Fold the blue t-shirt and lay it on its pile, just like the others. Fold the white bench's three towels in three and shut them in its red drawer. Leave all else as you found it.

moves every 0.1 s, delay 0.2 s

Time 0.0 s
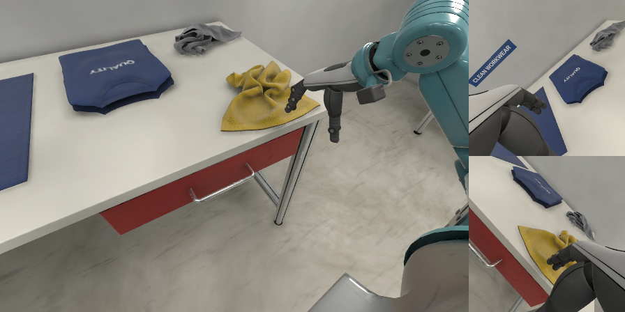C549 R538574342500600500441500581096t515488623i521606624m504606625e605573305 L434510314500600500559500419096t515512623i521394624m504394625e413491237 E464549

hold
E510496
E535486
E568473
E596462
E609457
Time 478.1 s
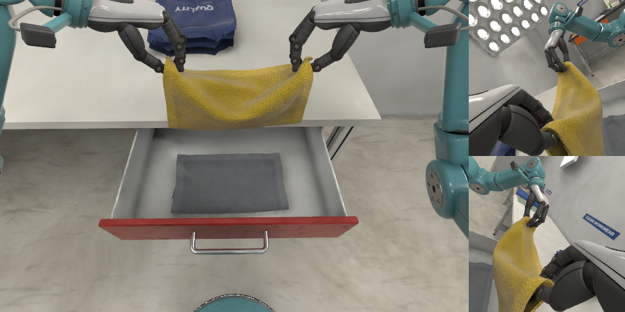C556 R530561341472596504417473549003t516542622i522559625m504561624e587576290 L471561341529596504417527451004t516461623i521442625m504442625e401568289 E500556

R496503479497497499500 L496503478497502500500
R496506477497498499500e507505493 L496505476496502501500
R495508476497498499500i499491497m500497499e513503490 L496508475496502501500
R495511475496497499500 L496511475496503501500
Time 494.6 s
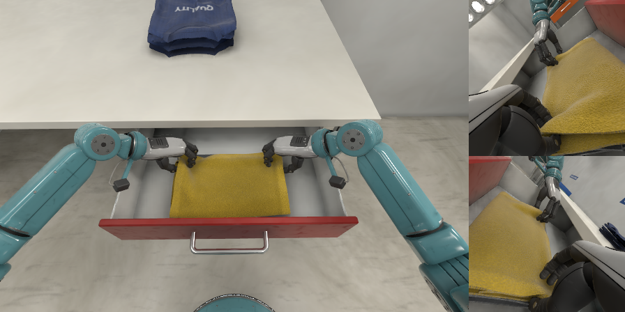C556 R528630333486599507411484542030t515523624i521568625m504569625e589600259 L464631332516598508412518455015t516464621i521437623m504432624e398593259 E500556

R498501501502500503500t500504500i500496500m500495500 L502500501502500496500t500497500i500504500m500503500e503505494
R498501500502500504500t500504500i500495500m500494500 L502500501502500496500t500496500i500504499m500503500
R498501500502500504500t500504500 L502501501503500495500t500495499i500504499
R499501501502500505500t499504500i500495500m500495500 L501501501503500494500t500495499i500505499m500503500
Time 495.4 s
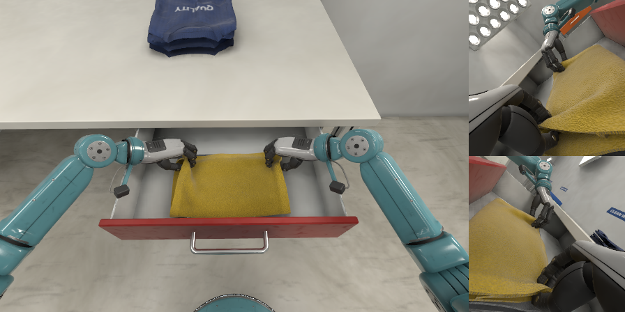C556 R526630333474596513413471541013t515531624i521558626m504559626e589602256 L466631333530594515416533457006t516460621i521441624m504439624e399596255 E500556

R500501500501500502500t500505500i500493499m500494499 Lt500493498
Rt500506500i500493499m500493499
Rt500507499i500493498m500493499 Li500507498
Rt500505499i499497499m500497499 Lm500503500
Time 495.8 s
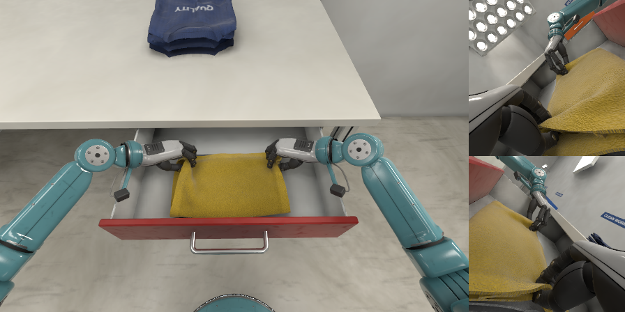C556 R526630333469594514415466540004t515533625i522552626m504553626e588602254 L467631333534592517418538458004t516460622i520441624m504440624e399597253 E500556

Rt501513496i498492497m501495497 Lt501493498i500508498
Rt502519494i498488496m501493496
Rt502521493i498486495m501492496 Lt501492497i500508497m500503499
Lt501491497i500509497m500503499
hold
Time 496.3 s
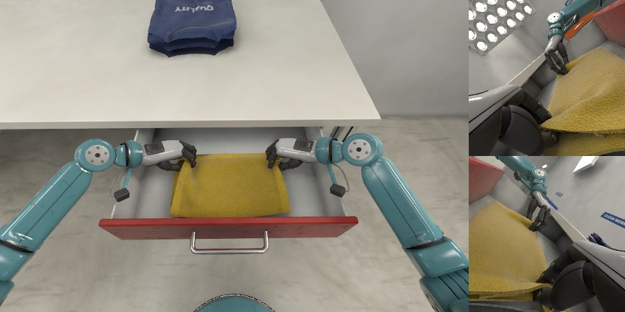C556 R526630333470594514415466540002t515535625i521551626m504552627e588602254 L467631333534592517418538458004t516461622i521442625m504441624e399597253 E500556

hold
R500499500 L500498500m500503499
R500497499 L500497499
R500495498 L500495498
R500494498 L500494497
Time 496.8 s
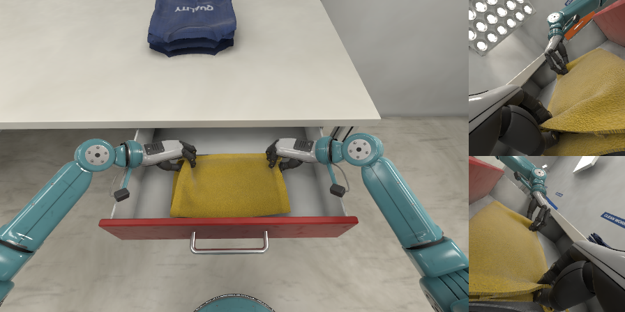C556 R526630333470594514415466540001t514534625i519550625m504551626e589602254 L467631333534592517418538458004t516461622i522442625m504442624e399597253 E500556

R500492497 L500491496500500501500t500490497
R500491496 L500489496
R500490495 L500488495499500501500i499509497
R500489495 L500488495499500501500m500503499
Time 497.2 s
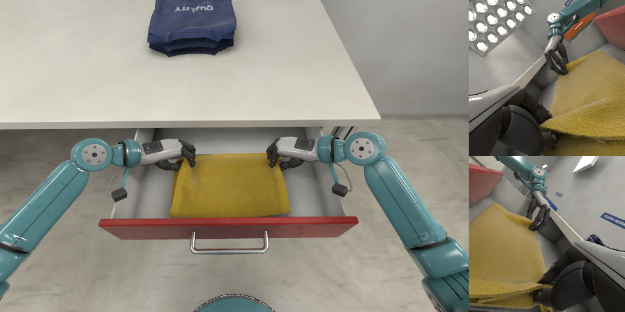C556 R526628332470594514415466540001t514534625i519550625m504551626e589602254 L467628332533593517417538458004t516461622i522442625m504442624e398596253 E500556

R500489496 L500488495499500501500
R500489496 L500489496m501504499
R500491497 L500491496500500501500i499510497
R500493497500500501500 L501492497
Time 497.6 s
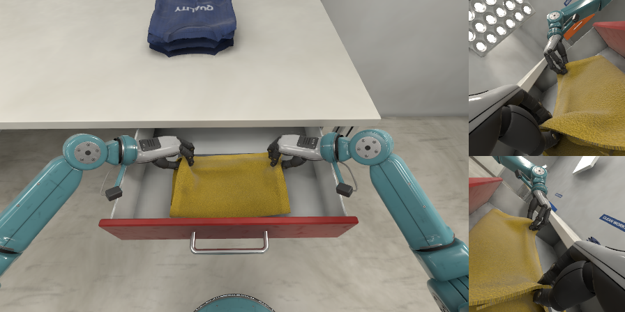C556 R526623330470594514415467540001t514534625i519550625m504551626e591602253 L467623330532593516417536458004t516460623i521442625m504442625e396595252 E500556

R500495498 L501494498t500489496m500504498
R500496498 L500496499
L500498499i500510496
L500499499
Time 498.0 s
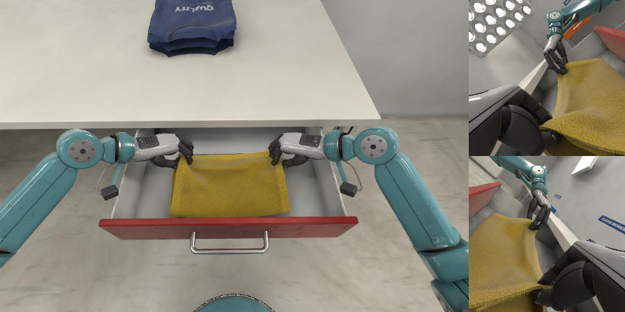C556 R526620329469594514415466540001t514534625i519550625m504551626e592601253 L467620329531594516417535458004t516461623i521442625m505443625e395594253 E500556

hold
hold
R500498499 L500498499499501501500
R500495498499500499500 L500495497498501501500
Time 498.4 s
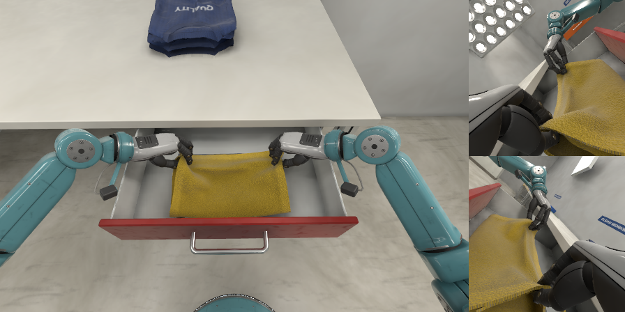C556 R526619329469594514415466540001t514534625i519550625m504551626e592601253 L467619328531594516417535458003t516461623i522442625m504443625e394594252 E500556

R501493496 L500493496498500501500
R500491495498499499500 L499491496498500501500
R500489494497499498500 L500489495497501501500
R500486494497499498500 L500486493497502502500
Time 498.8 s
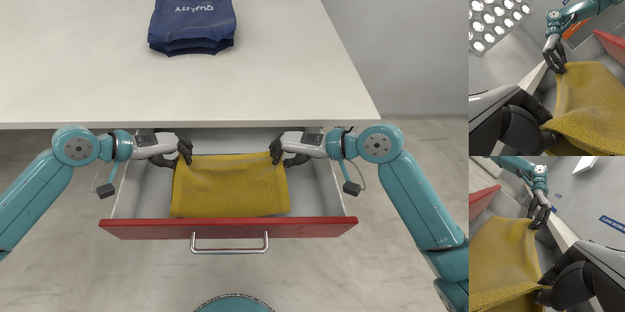C556 R526617328470594513415467541001t514534625i519550625m504551626e593601253 L467617327530594514416533457003t516461623i522442625m504443625e394593253 E500556

R501484493496499498500 L500484492496502502500
R500482492496498498500 L500482491496501502500
R500480491495498498500 L500481491495501502500
R500479491495499498500e501495511 L500480491495502502500
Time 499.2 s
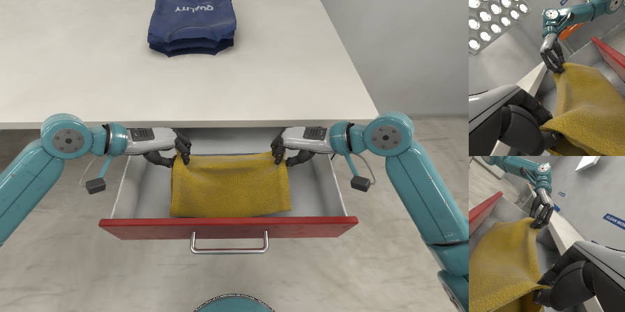C556 R526610324473596507413472540001t514534625i519550625m504551626e595598257 L467610323527596508414528457003t517461623i522443625m504443624e391590256 E500556

R500480492496499498500e500495511 L500479492496502502500
R500481492496499498500e500494511 L500481493496501502500
R500483493496499498500m500493496 L500483493496501502500
R500484494497499499500 L500485494497501501500
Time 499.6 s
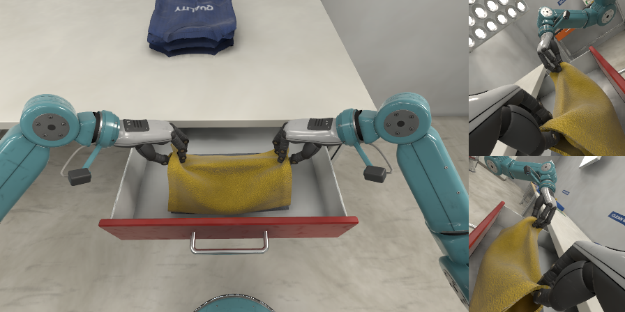C556 R526603321476597501411477540001t514534625i519550625m504551626e595596260 L466603320525597502412523458003t517461623i522443625m504443624e390587259 E500556

R500487495498499499500 L500487495498501501500
R500489497498499499500 L500489496498501501500
R500492497 L501492497
R500494498 L501494498499500500500
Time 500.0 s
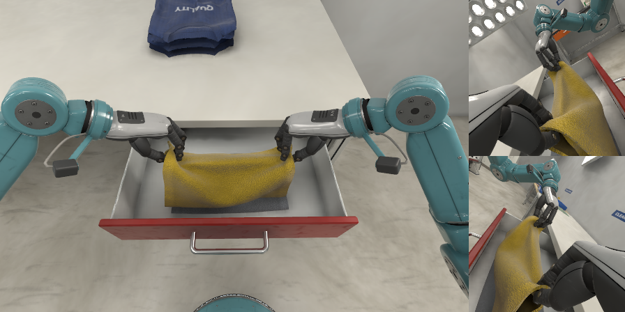C556 R526596318478597497410481540001t514534625i519550625m503551626e595594265 L466596317523597497411519458003t517461623i522443625m504443624e389584263 E500556

R500498499499500500500 L500498499499500500500
R500502499 L500501499
R500504499 L500504499
R500505499 L500505499
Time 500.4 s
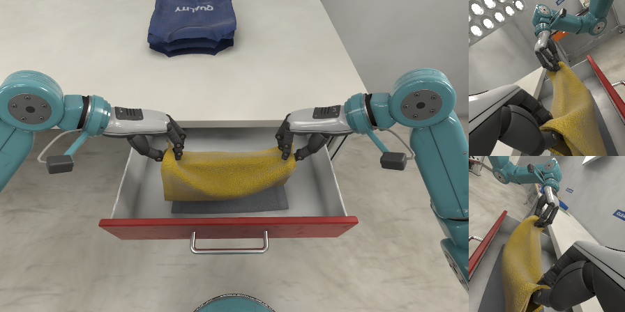C556 R526595317478597495410481540001t514534625i519550625m503551626e596593266 L467595317523597496411519458003t517461623i522443625m504443624e389584263 E500556

R500507498 L500507498
R500508497 L500508498
R500508497 L500509497
R500510497500499500500 L500509496
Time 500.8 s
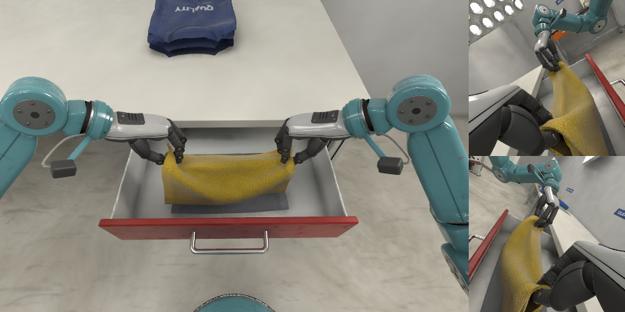C556 R526597316478597495410481540001t514534625i519550625m503551626e596594264 L467597316523597496411519458003t517461623i522443625m504443624e389584262 E500556

R500511495499499500500 L500510495499501500500
R500511494498499500500 L500511494498501500500
R500511493498499500500 L500511493498501500500
R500510493498499500500 L500510493498501500500
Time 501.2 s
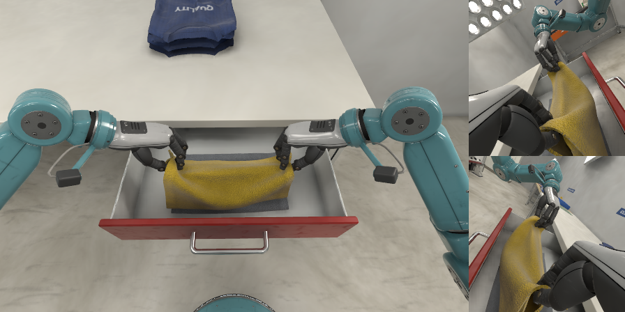C556 R526602315478597494410482540001t514534625i519550625m503551626e596595261 L467601314523597495411519458003t517461623i522443625m504443624e389585260 E500556

R500509493498500500500 L500510493498501500500
R500509493498500500500 L500510493498500500500
R501508494 L500508494498500500500
R501507494498500500500 L500506495
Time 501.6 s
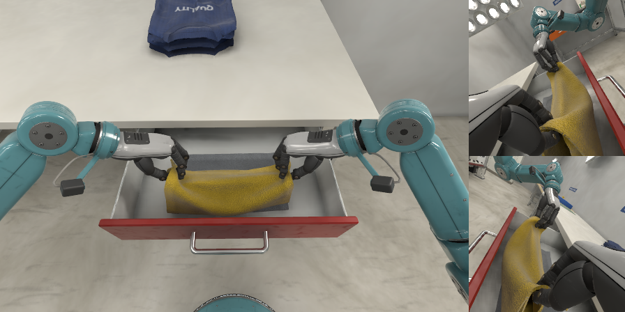C556 R526606312478597491410483539001t514534625i519550625m503551626e597596258 L467606311523597492411517459003t517461623i522443625m504443624e389587257 E500556

R500505495 L500505496499500500500
R500504496 L500504496499500500500
R500503497 L500503496
R500502498499500500500 L500503497499500500500
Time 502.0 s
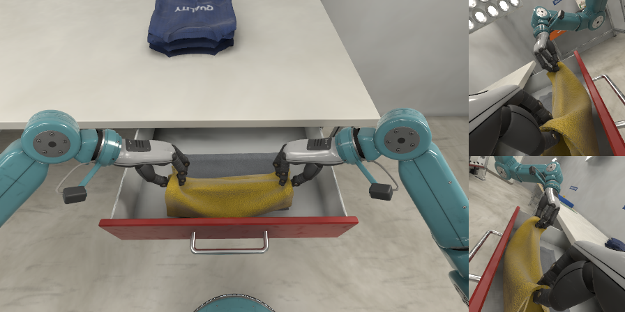C556 R526609309478597489410484540001t514534625i519550625m503551626e597597256 L467608309523597490411517458003t517461623i522443625m504443624e388587255 E500556

hold
R500501499 Lt500488496
hold
R500500500
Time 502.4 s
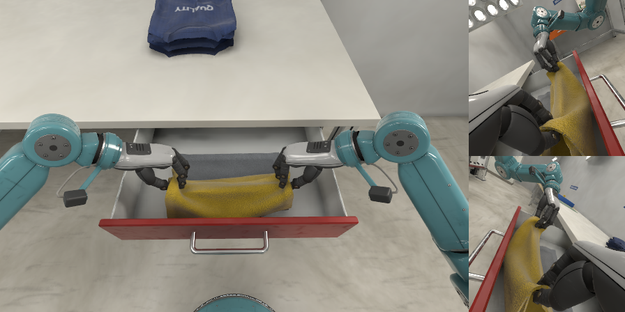C556 R527609308478597488410484540001t514534625i519550625m503551626e598597255 L467610308523597489411516458003t517461623i522443625m504443624e388587254 E500556

hold
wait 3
R500501500 L500501500
R500503500 L500503500
R500504500 L500504500
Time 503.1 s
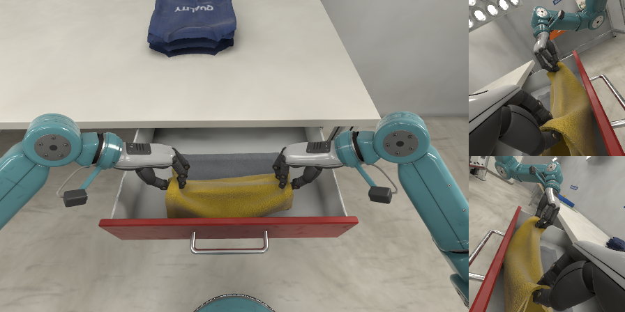C556 R526610308478597488410484540001t514534625i519550625m503551626e598597255 L467609308523597489411516458003t517461623i522443625m504443624e388587254 E500556

R500504500 L499504500
R500504500 L499504500
R500504501 L500504501
R501505501 L500505501
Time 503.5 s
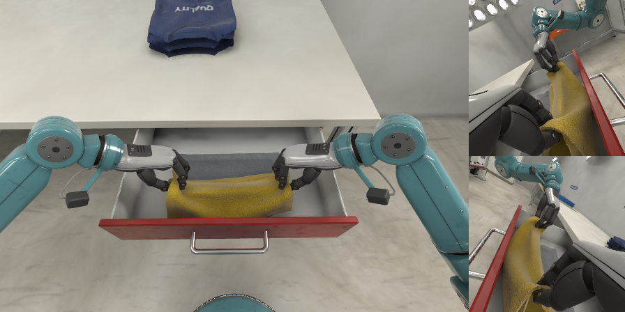C556 R526611308478597488410484540001t514534625i519550625m503551626e597598254 L467611308523597489411516458003t517461623i522443625m504443624e388588253 E500556

R501506501 L500505501
R501506502501500500500 L500505502
R500505503 L500506503501500500500
R500505505502500500500 L499506505502500500500
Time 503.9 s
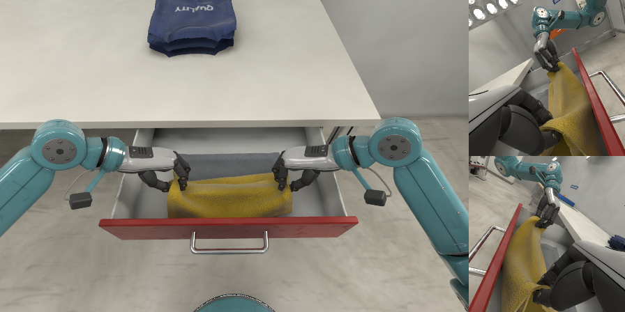C556 R527613309478597488410484540001t514534625i519550625m503551626e597598253 L467613308523597489411516458003t517461623i522443625m504443624e388588253 E500556

R500506507 L499506506
R501507508502500499500 L499506507502500500500
R501506509502500499500 L499506509502500500500
R501505509503500500500 L500506509503500501500
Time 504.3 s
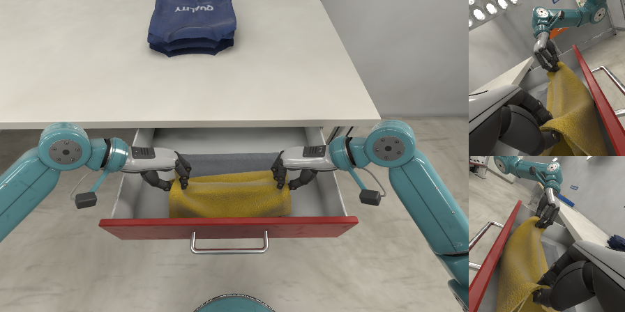C556 R527616311478597490410483539001t514534625i519550625m503551626e597598253 L466616311523597491411517458003t517461623i522443625m504443624e389589253 E500556

R500505509503500500500 L500505509503500501500
R500506509504501499500 L500505509504500501500
R500506510504501499500e495503500 L499505510504499501500
R500505510504501499500e495503501 L499505511504499501500
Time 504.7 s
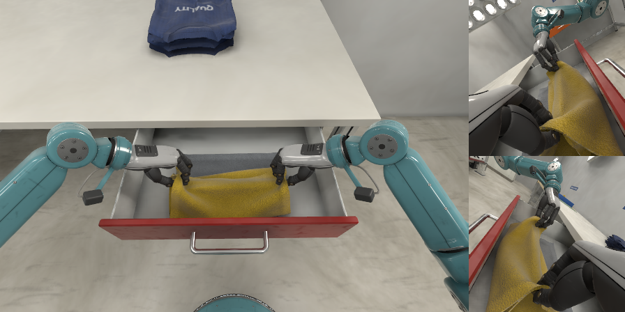C556 R527619316478598496410482539001t514534625i519550625m503551626e596599254 L466619315522598496411518459003t517461623i522442625m504443624e391590254 E500556

R500505510504501499500e496502501 L499505511504499501500
R501506510504500499500 L500506509504500500500
R501506509504500500500 L500506508504500500500
R501506508503501500500 L499506508503499500500
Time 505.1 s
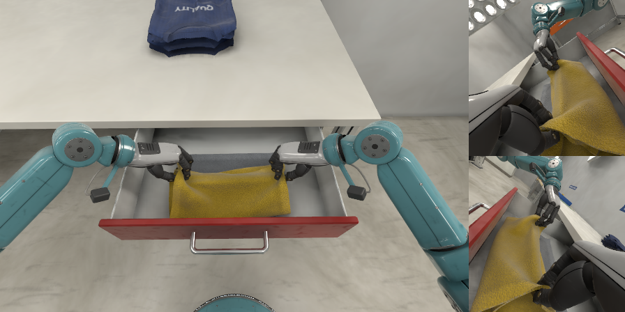C556 R527621320479598501410481539001t514534625i519550625m503551626e594600254 L466620319521598501411519459003t517461623i522442625m504443624e392591255 E500556

R500506507503501500500 L499506508503499500500
R500506507504500500500 L499506507504499500500
R500506507503500500500 L499505505
R500505506503501500500 L500505505503500500500
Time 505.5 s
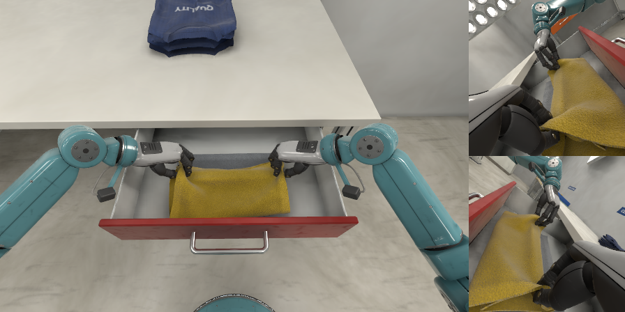C556 R527624324479598506410479538001t514534625i519550625m503551626e593600254 L466623323521598507411522459003t517461623i522442625m504443624e393592255 E500556

R501504506503501500500 L500505505503500500500
R501504505 L500505504503500501500
R501504504502500500500 L499504503
R500504504502500500500 L499504503502499500500
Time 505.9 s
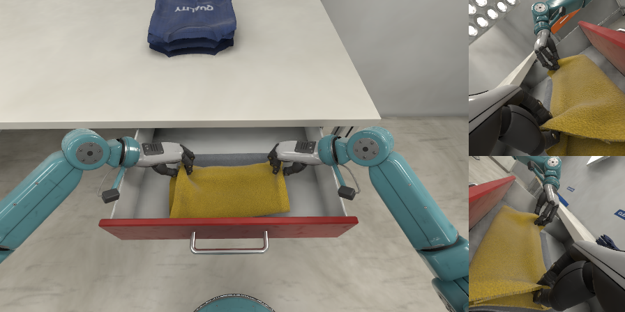C556 R527626326479597510410477538001t514534625i519550625m503551626e592601254 L466625325521597511411523460003t517461623i522442625m504443624e394593254 E500556

R500504503502500500500 L500504502
R500503503502501500500 L500503502501500500500
R501503503 L499502502501500500500
R501502503501500499500 L499502502502500500500
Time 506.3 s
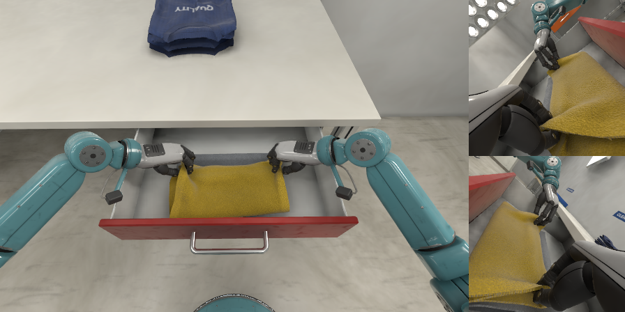C556 R527627328479597513411476538001t514534625i519550625m503551626e592601254 L466627326521597513412524460003t517461623i522442625m504443624e394593254 E500556

R500502502 L500503502
R500502501501500500500
hold
hold
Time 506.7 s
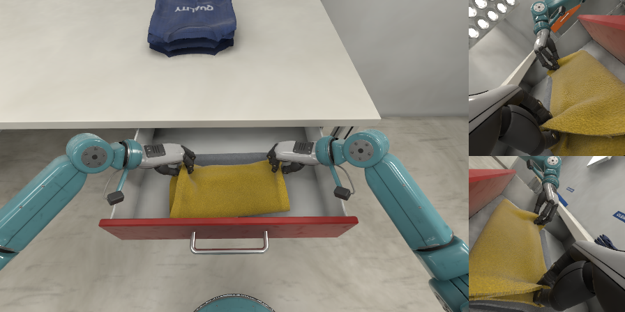C556 R527628329480597514410476537001t514534625i519550625m503551626e591601254 L466628327521597515412525461003t517461623i522442625m504443625e395594254 E500556

hold
R501499501 L499499501
R501497501501500500500 L499498501501500500500
R500496501 L499497502
R500496501501500500500 L500496502502500500500
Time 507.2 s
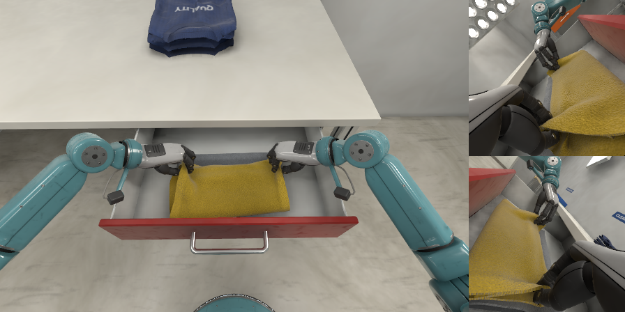C556 R527628329479597514411475537001t514534625i519550625m503551626e591601254 L466628327521597515412525461003t517461623i522442625m504443625e395594254 E500556

R500495502502500500500 L500494503
R501494503503500500500 L500494503502500500500
R501494504503500500500 L499493505503500500500
R500493504503500500500 L499493506503500501500
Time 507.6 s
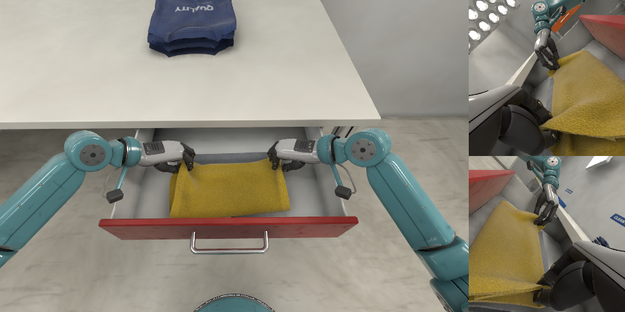C556 R527626330479596517411474537001t514534625i519550625m503551626e592601254 L466626328521596517412526461003t517461623i522442625m504443625e394593254 E500556

R500493505503500500500 L500493507503500501500
R500494506503500500500 L500494507503500500500
R500495507503500500500 L500495507503500500500
R500495507503500500500 L500495507503500500500
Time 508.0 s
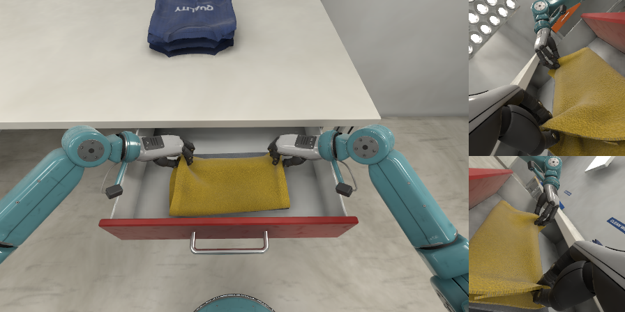C556 R527623332479595521411473535001t514534625i519550625m503551626e592601255 L466623331520596521411527462003t517461623i522442625m504443625e395593255 E500556

R500496507503500500500 L500496507503500500500
R500496507503500500500 L499497507503500500500
R500497506 L499497506
R500498505501500500500 L500498504502500500500
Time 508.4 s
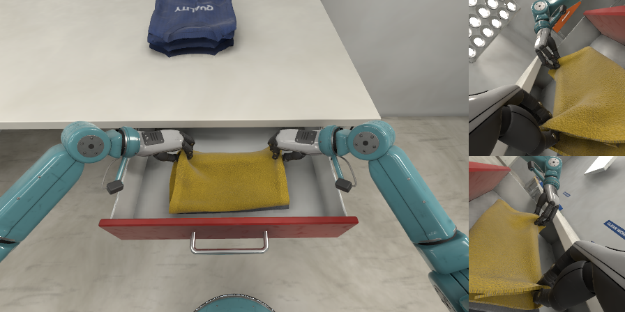C556 R527621335479594525411471534001t514534625i519550625m503551626e592600256 L466621334520595525411529464003t517460623i522442625m504443625e395593257 E500556

R500499503501500500500 L500498503
R500499503 L500499503
hold
hold
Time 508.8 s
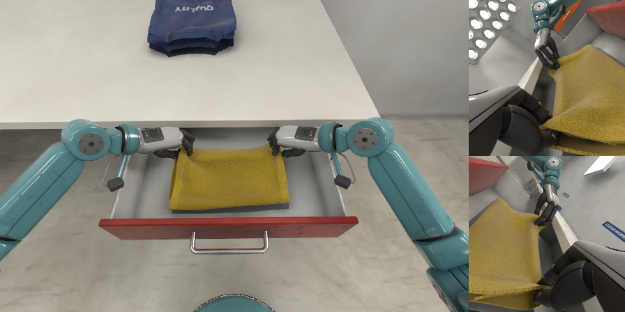C556 R527620337479594527411470534001t514534625i519550625m503551626e591600257 L466620336520594528411530464003t517460623i522442625m504443625e395593257 E500556

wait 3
R501501500 L500501500
R501502500 L500502500
R500503500 L500503500
R500504499 L499504499
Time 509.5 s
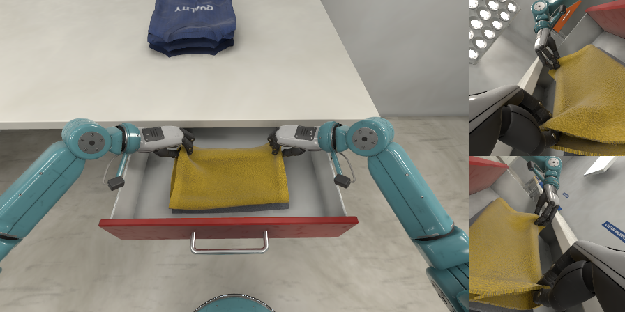C556 R527620337479594527411470533001t514534625i519550625m503551626e591600258 L466620337520594528411530464003t517460623i522442625m504443625e396593258 E500556

R500505499 L499505499
R500505499 L500505499
R500506498 L500505498
R501507497 L500506497
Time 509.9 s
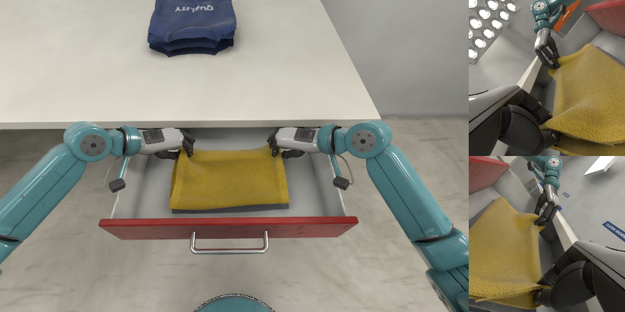C556 R527622337479594527411470533001t514534625i519550625m503551626e591600257 L465622336520594528411529464003t517460623i522442625m504443625e396593257 E500556

R501507497 L500506497
R501506497 L500506496499500500500
R500505496499500499500 L500506496
R500505495 L499505495499500500500
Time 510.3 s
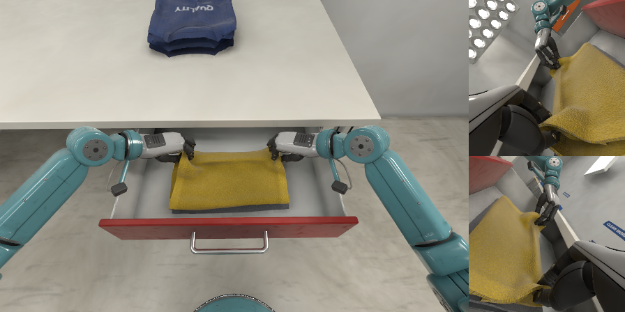C556 R527625336479594527411470533001t514534625i519550625m503551626e591601256 L466624335520594527411529464003t517460623i522442625m504443625e396594256 E500556

R500504495499500500500 L499505495499500500500
R501504495499500500500 L500504495499500500500
R501503496499501500500 L500503496499500500500
R501502496 L500502496
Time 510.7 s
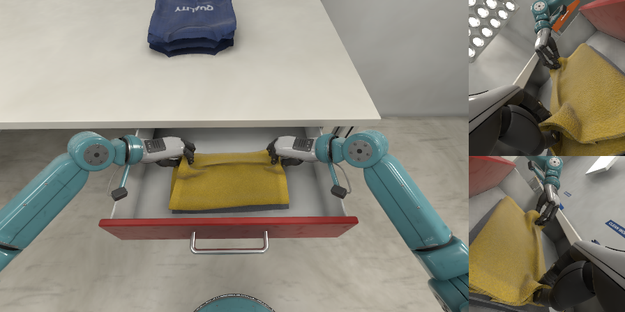C556 R527627333479595525410471534001t514534625i519550625m503551626e591601254 L466627333520594526412529464003t517460623i522442625m504443625e396594254 E500556

R501501497499500500500 L499501497
R501501498 L499501498499500500500
R500501499
hold
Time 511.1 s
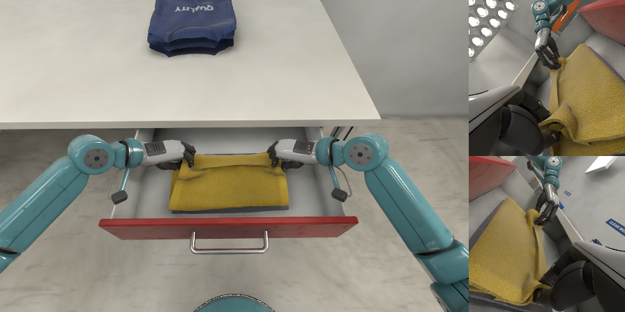C556 R527628332479595524411472535001t514534625i519550625m503551626e592601253 L466627331521595525412529463003t517460623i522442625m504443625e395594253 E500556

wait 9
R501498499499500500500 L500498499
R500495498 L500495498499500500500
R500493498498500500500 L500493498498500500500
R500493498498500500500 L500492498498500500500
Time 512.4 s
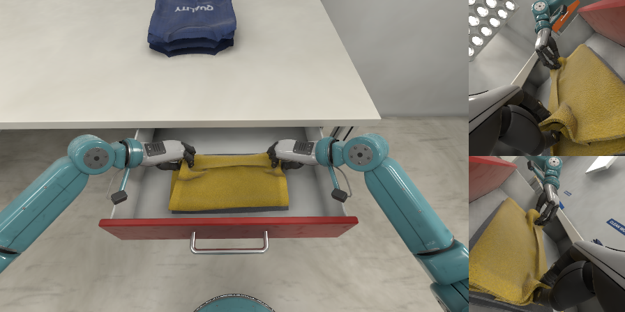C556 R527627332479595524411472535001t514534625i519550625m503551626e592601253 L466627331521595525412529463003t517460623i522442625m504443625e395594253 E500556

R500492498498500500500 L500492497498500500500
R500491497498500500500 L500492497498500500500e500500501
R500491497498500500500 L500491498498500499500
R500491498498500501500 L501491498497500499500
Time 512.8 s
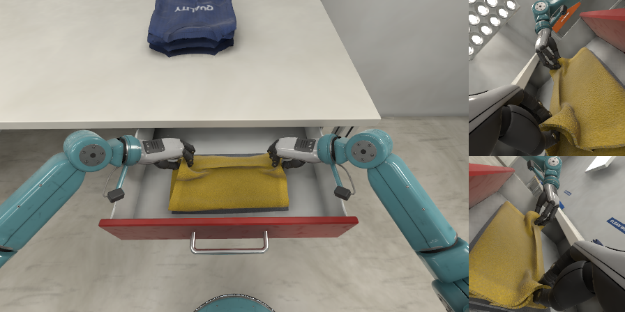C556 R527624331479595521411473536001t514534625i519550625m503551626e592601254 L466624330521595522412528462003t517460623i522442625m504443625e394593254 E500556

R499490498497500501500e498500503 L500490497497500500500
R499489497497500500500 L500490497497500500500
R499489497497500500500 L500488498497500500500
R500488498497500500500 L501487498497500499500
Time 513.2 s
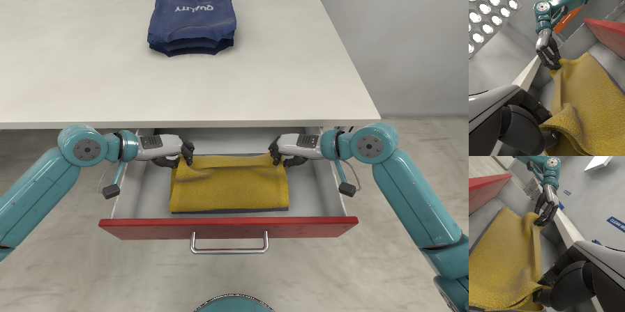C556 R527620329478596517411473537001t514534625i519550625m503551626e592600255 L466620329521596518412527461003t517460623i522442625m504443625e394592255 E500556

R500486498497500501500 L501486498497500499500
R500485498497500501500 L500486497
R500484498 L500484497498500500500
R499483497498500500500 L500483498498500499500
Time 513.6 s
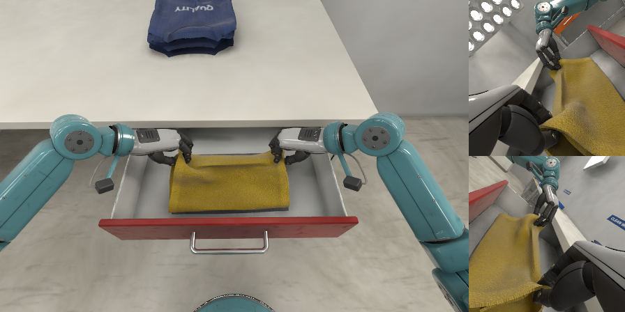C556 R527614328478597513411474538001t514534625i519550625m503551626e593599258 L466614328522597514412526460003t517460623i522442625m504443625e393591257 E500556

R499482497498500501500 L500482498498500499500
R500481498498500501500 L500481497498500499500
R500480498498500501500 L500480497498500500500
R500479497498501500500 L501479498498500499500
